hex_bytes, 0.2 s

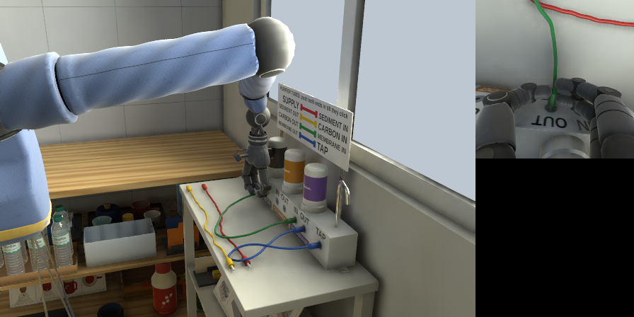R 63 593 1336, 0 100 0, -40 -1 92, 5, tips 0 -17 159, 15 9 160, -15 13 160. Base. Camera 641, 0 33 94, 100 0 0

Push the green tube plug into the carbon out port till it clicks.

7B47F97FE800800800FFF80080E7F58007F37FF8007F27F4800800800
